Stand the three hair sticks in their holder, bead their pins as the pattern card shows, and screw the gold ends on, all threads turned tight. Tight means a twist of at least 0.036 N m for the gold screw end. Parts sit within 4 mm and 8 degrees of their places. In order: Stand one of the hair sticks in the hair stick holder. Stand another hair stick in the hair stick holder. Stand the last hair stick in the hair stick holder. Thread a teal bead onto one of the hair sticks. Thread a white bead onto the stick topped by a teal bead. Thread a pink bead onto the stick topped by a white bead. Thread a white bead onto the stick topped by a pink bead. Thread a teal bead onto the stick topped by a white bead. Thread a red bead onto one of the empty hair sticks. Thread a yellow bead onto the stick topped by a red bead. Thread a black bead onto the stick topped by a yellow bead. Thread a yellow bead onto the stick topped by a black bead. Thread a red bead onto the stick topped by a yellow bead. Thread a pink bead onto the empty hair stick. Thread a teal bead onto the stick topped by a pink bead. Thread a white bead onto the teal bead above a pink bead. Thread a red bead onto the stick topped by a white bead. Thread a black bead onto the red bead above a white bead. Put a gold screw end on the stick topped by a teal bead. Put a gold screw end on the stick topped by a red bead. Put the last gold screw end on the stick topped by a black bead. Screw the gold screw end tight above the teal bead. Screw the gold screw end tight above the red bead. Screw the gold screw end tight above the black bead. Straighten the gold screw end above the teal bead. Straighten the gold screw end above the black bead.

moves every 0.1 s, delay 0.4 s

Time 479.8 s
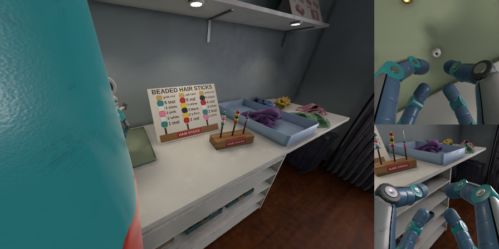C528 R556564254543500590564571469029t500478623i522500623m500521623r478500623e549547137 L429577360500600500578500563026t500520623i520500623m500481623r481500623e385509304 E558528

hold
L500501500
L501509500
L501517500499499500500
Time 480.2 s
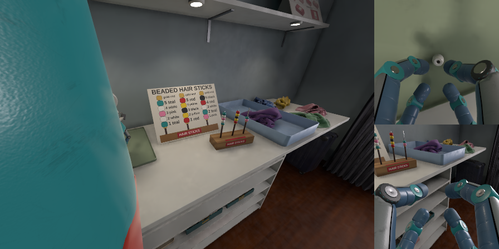C528 R556564254543500590564571469029t500478623i522500623m500521623r478500623e549547137 L428586358500600501572500569026t500520623i520500623m500481623r481500623e387514302 E558528

L501519500
L501518500
L500515500
L500513499
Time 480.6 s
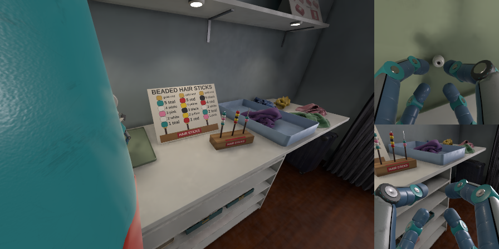C528 R556564254543500590564571469029t500478623i522500623m500521623r478500623e549547137 L428588358500600500572500569026t500520623i520500623m500481623r481500623e387515302 E558528

L500508500
hold
hold
hold
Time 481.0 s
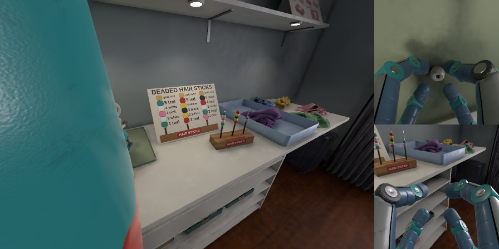C528 R556564254543500590564571469029t500478623i522500623m500521623r478500623e549547137 L428596358500600499571500570026t500520623i520500623m500481623r481500623e390518302 E558528

Lt500495500i495500500m500504500r504500500
hold
Lt500495500i494500500m500504500r504500500
Lt500495500i494500500m500505500r504500500
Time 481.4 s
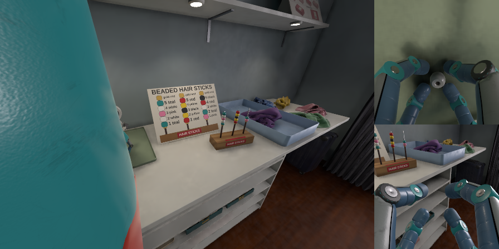C528 R556564254543500590564571469029t500478623i522500623m500521623r478500623e549547137 L428598358500600500571500570026t500520623i520500623m500481623r481500623e391520302 E558528

Lt500495500i494500500m500505500r504500500
Lt500495500i494500499m500505500r504500500
Lt500498499i497500498m500502499r502500499
Lt500495497i492500496m500507496r507500497
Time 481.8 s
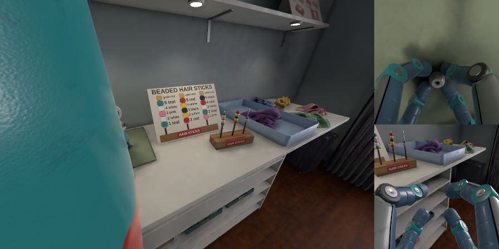C528 R556564254543500590564571469029t500478623i522500623m500521623r478500623e549547137 L428598358500600500571500570018t500515623i516500624m500484623r484500623e390519302 E558528

L500491499m500508495r507500496e498499497
L500475499m500507496e493492497
L500460500500499500500
L500451500500498500500
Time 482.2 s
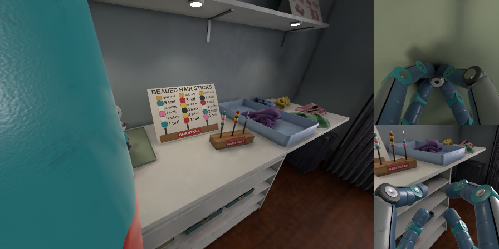C528 R556564254543500590564571469029t500478623i522500623m500521623r478500623e549547137 L428598358500600500571500570013t500512624i513500624m500486624r486500624e390519302 E558528

L500448500500498500500
L500446500500498500500
L500446500500497500500
L500446499499497499500e493482503
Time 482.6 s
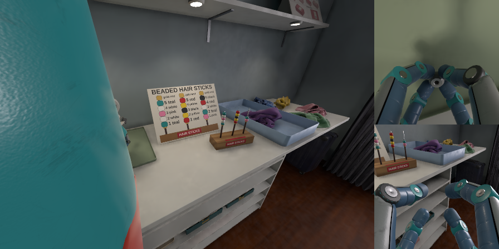C528 R556564254543500590564571469029t500478623i522500623m500521623r478500623e549547137 L428589358500600500571500570012t500512623i512500623m500486623r487500623e388516302 E558528

L504448501499497499500
L512450504500497500500
L525459507500497501500
L538473510500497500500
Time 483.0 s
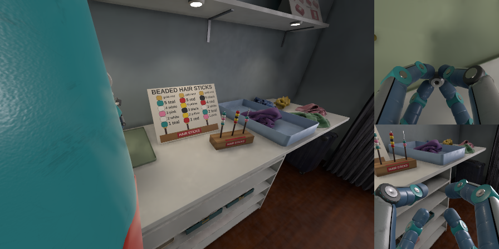C528 R556564254543500590564571469029t500478623i522500623m500521623r478500623e549547137 L428566358500600500568500573012t500512623i512500623m500486623r487500623e382505303 E558528

L547485513500497500500e521489544
L550493514499497500500e524482547
L551497515500497500500
L550499514500497499500
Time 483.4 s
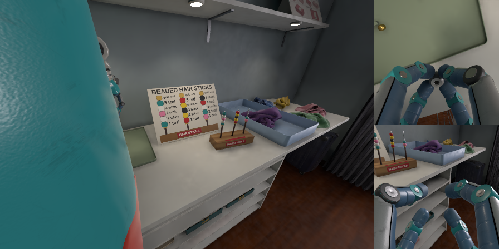C528 R556564254543500590564571469029t500478623i522500623m500521623r478500623e549547137 L434546359500600500565500576012t500512623i512500623m500486623r487500623e383499309 E558528

L551498514500497499500
L551498514
L550498515501498500500e543500532
L550499515501497499500e544507527
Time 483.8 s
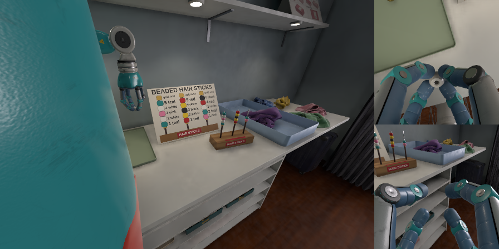C528 R556564254543500590564571469029t500478623i522500623m500521623r478500623e549547137 L454542365500600500562501579012t500512623i512500623m500486623r487500623e393494328 E558528

L550499514500497499500e546511523
L550498513500497499500e549514519
L551497514500497499500e552515516
L551498514500498499500
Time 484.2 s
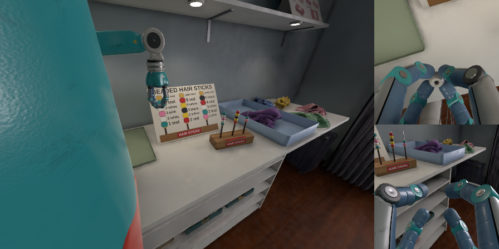C528 R556564254543500590564571469029t500478623i522500623m500521623r478500623e549547137 L476542371499600500559501581012t500512623i512500623m500486623r487500623e410492344 E558528

L551499514500498499500
L551498514501497500500
L549498513501497500500t500495497m500506498r505500498
L544498511501498499500
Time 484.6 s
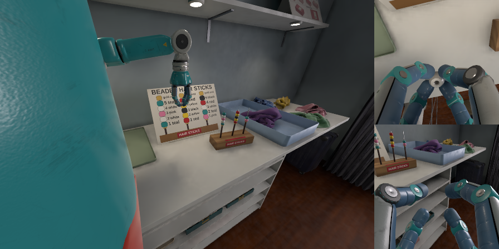C528 R556565254543500590564570469029t500478623i522500623m500521623r478500623e549547137 L498542377500600499555501583012t500512623i512500623m500486623r487500623e431498352 E558528

L531498508
L514498504
hold
hold
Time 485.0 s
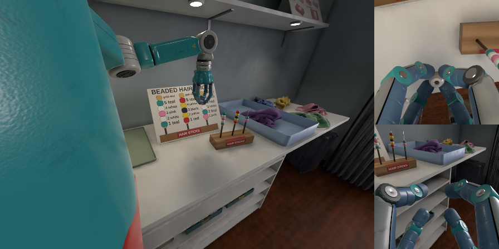C528 R556564254543500590564571469029t500478623i522500623m500521623r478500623e549547137 L520542383500600499552501585012t500512623i512500623m500486623r487500623e455500356 E558528

hold
hold
B501500500
B509500494
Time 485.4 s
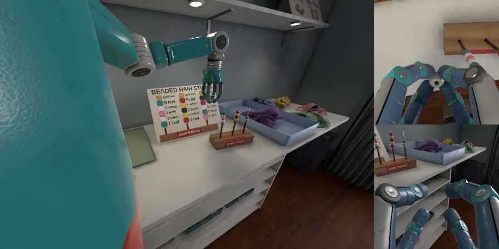C528 R556564254543500590564571469029t500478623i522500623m500521623r478500623e549547137 L529542385500600500551500586012t500512623i512500623m500486623r486500623e463499355 E558528

B523500484
B538500476
L506502502 B547500471
B550500466
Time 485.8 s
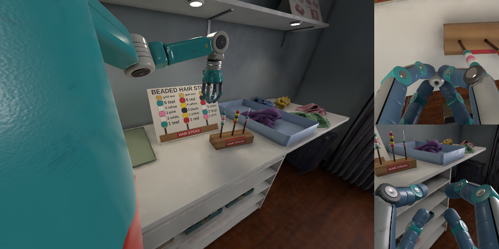C528 R556564254543500590564571469029t500478623i522500623m500521623r478500623e549547137 L529542385500600500551500586012t500512623i512500623m500486623r486500623e463499355 E558528

B546500468
B535499480
B520498491
L495496498
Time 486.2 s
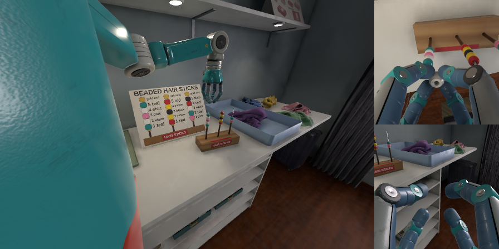C528 R556564254543500590564571469029t500478623i522500623m500521623r478500623e549547137 L529542385500600500551500586012t500512623i512500623m500486623r486500623e463499355 E558528

hold
Lt500496498m499507496r506500497
hold
L501500500
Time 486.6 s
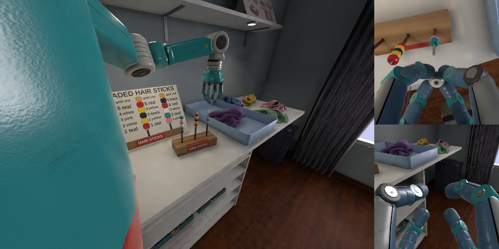C529 R556565254543501590564571469029t500478623i522500623m500521623r478500623e548547136 L529543385500600500551500586012t500512623i512500623m500486623r486500623e462499355 E558528

hold
hold
hold
hold
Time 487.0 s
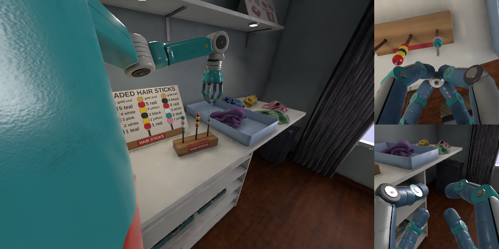C528 R556564254543500590564571469029t500478623i522500623m500521623r478500623e549547137 L529542385500600500551500586012t500512623i512500623m500486623r487500623e463499355 E558528

L501510504 B500500500
L502520508m499506498
L502519506
L501511502
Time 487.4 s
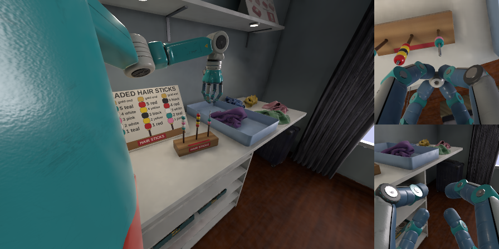C528 R556564254543500590564571469029t500478623i522500623m500521623r478500623e549547137 L529542385501600500551500586012t500512623i512500623m500486623r487500623e463499356 E558528

L499507500
L499506499
L499506499
L500506500m499507497
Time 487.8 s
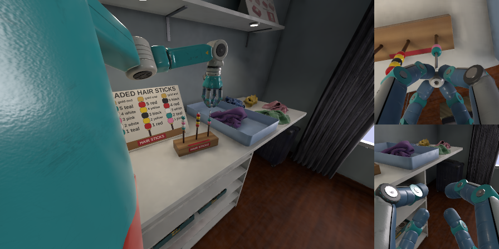C528 R556564254543500590564571469029t500478623i522500623m500521623r478500623e549547137 L529548387500600500551500586012t500512623i512500623m500486623r487500623e465501355 E558528

L500503500
hold
hold
hold
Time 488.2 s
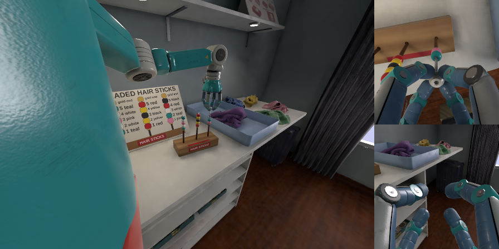C528 R556564254543500590564571469029t500478623i522500623m500521623r478500623e549547137 L529552387500600500551500586012t500512623i512500623m500486623r487500623e465502354 E558528

hold
L499511500
L500522500
L500524500
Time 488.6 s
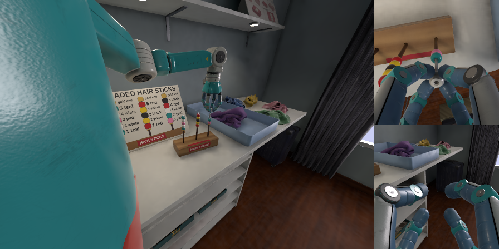C528 R556564254543500590564571469029t500478623i522500623m500521623r478500623e549547137 L529553387500600500552500586012t500512623i512500623m500486623r487500623e465503354 E558528

L500518500
L499510499
hold
hold
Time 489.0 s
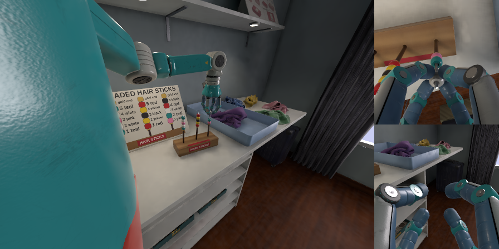C528 R556564254543500590564571469029t500478623i522500623m500521623r478500623e549547137 L529558387500600500551500586012t500512623i512500623m500486623r487500623e465505353 E558528

L500499500
hold
hold
Lt500497498i495500497m499505497r504500498
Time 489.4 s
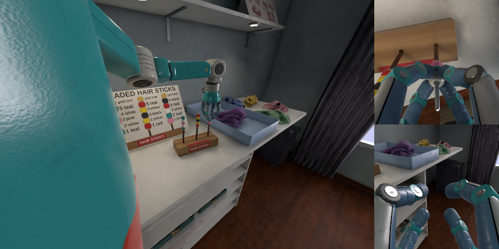C528 R556564254543500590564571469029t500478623i522500623m500521623r478500623e549547137 L529563387500600500551500586012t500512623i512500623m500486623r487500623e466507352 E558528

L500498500t500499499i498500499m500502499r502500499
Lt500501500i501500500m500499500r499500500
L500497500t500502500i502500500m500498500r498500500
L499495499t500503500i503500500m500497500r497500500
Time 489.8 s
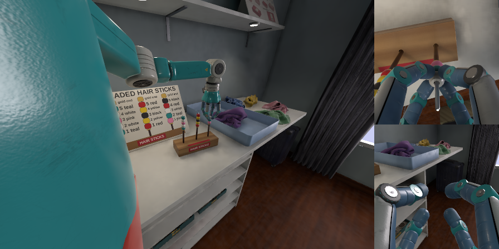C528 R556564254543500590564571469029t500478623i522500623m500521623r478500623e549547137 L529563387500600500551500586012t500512623i512500623m500486623r487500623e466506352 E558528

L499491499t500504500i504500500m500496500r496500500
L499478500t500512500i513500500m500488500r488500500
L499463500t500519500i520500500m500481500r480500500
L495454497500499500500t500525500i526500499m500475500r474500500
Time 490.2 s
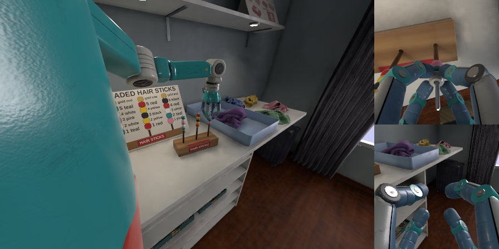C528 R556564254543500590564571469029t500478623i522500623m500521623r478500623e549547137 L529563387500600500551500586015t500514623i513500624m500485623r485500623e466506352 E558528

L488453492500497500500t500526500i528500500m500472500r472500500e486487506
L475462486500492500500t500527500i529500500m500472500r471500500e470487506
L462475479500488500500t500527500i529500500m500471500r471500500e454485505
L456482476500486500500t500521500i524500499m500477499r477500499e446477503
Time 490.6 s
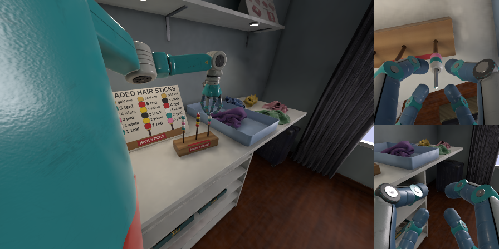C528 R556564254543500590564571469029t500478623i522500623m500521623r478500623e549547137 L529554387501600500551500586037t500525623i524500624m500475623r475500623e465503354 E558528

L454484474499486500500e446475499
L454484474499486500500t500507499m500494499
L455485475499486500500t500503500
L458486476499487500500m500499500
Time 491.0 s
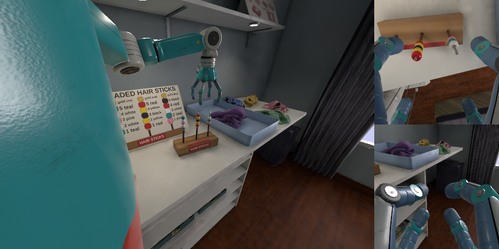C528 R556564254543500590564571469029t500478623i522500623m500521623r478500623e549547137 L520539382501600501542499591104t500559624i558500624m500442624r441500624e452497357 E558528

L460487478499488500500
L463491483499488501500e464474485
L464498490499488501500
L464504496499488500500
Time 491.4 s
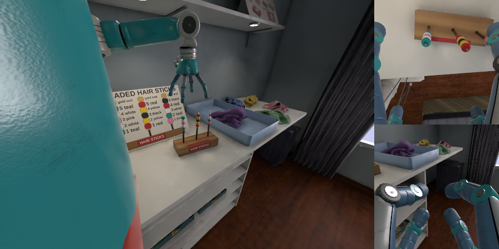C528 R556564254543500590564571469029t500478623i522500623m500521623r478500623e549547137 L500532371501600501522499597126t500573623i573500623m500428623r427500623e430485355 E558528

L459508500499487500500
L452512503500485500500
L448514505500484501500
L448515505500483501500
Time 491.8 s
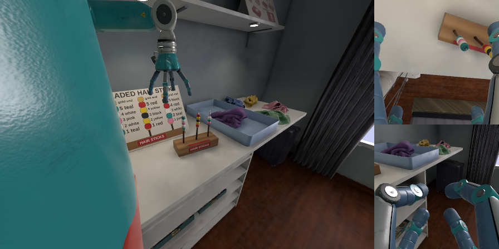C528 R556565254543500590564571469029t500478623i522500623m500521623r478500623e549547137 L484529364500600500504500600126t500573624i573500623m500427623r427500623e413475348 E558528

L449514505500483501500
L450514505500483501500
L453514505500484500500
L458512504500486500500
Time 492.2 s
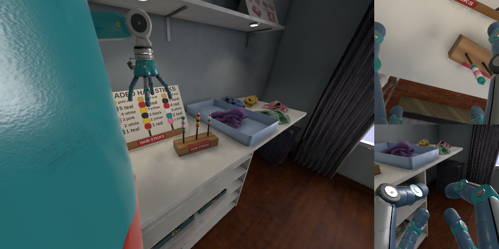C528 R556564254543500590564571469029t500478623i522500623m500521623r478500623e549547137 L464534365501600500482500598126t500573624i573500623m500427623r427500623e398484336 E558528

L473507502500491501500
hold
hold
L501499500
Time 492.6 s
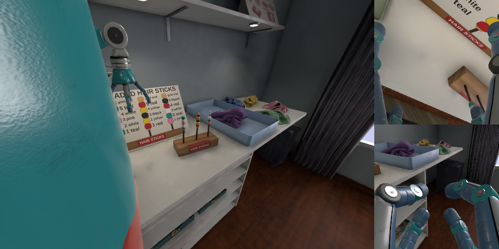C528 R556564254543500590564571469029t500478623i522500623m500521623r478500623e549547137 L443540368501600500458500591126t500573624i573500623m500427623r427500623e387491322 E558528

hold
hold
hold
L501499501
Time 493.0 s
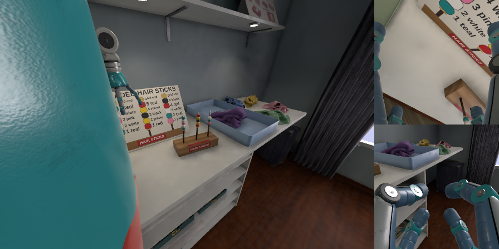C528 R556565254543500590564571469029t500478623i522500623m500521623r478500623e549547137 L436542368500600500451500587126t500573624i573500623m500427623r427500623e385492318 E558528

hold
hold
hold
B497500501
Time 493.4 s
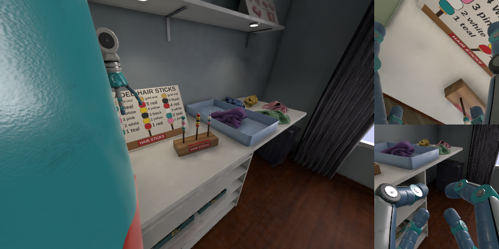C528 R556565254543500590564571469029t500478623i522500623m500521623r478500623e549547137 L436542368500600500451500587126t500573624i573500623m500427623r427500623e385492318 E558528

B487500506
B472500515
L496498497500500499500 B459500522
L495498496 B451500526
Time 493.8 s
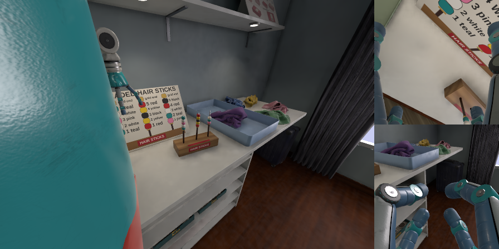C528 R556565254543500590564571469029t500478623i522500623m500521623r478500623e549547137 L436542368500600500451500587126t500573624i573500623m500427623r427500623e385492318 E558528

B450500528
B457501527
B469500519
B484500511
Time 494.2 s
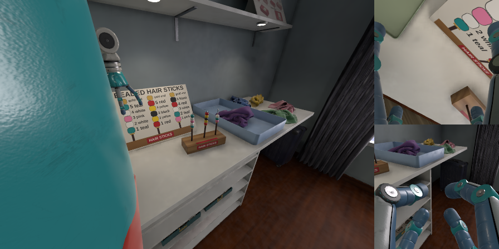C528 R556565254543500590564571469029t500478623i522500623m500521623r478500623e548547137 L436542368500600500451500587126t500573624i573500623m500427623r427500623e384492318 E558528

hold
hold
hold
L498499499
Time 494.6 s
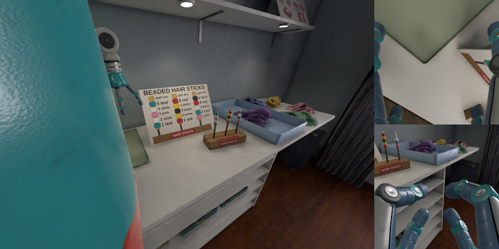C528 R556564254543500590564570469029t500478623i522500623m500521623r478500623e550547137 L436542368501600500451500587126t500573624i573500623m500427623r427500623e386493319 E558528

hold
hold
L498515505 B500500500
L494531508
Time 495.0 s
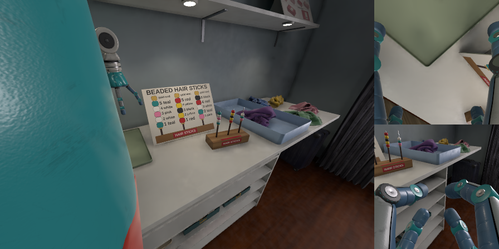C528 R556565254543500590564571469029t500478623i522500623m500521623r478500623e549547137 L436542368500600500451500587126t500573624i573500623m500427623r427500623e385492318 E558528

L492541510
L492544512
L493545513
L493544512
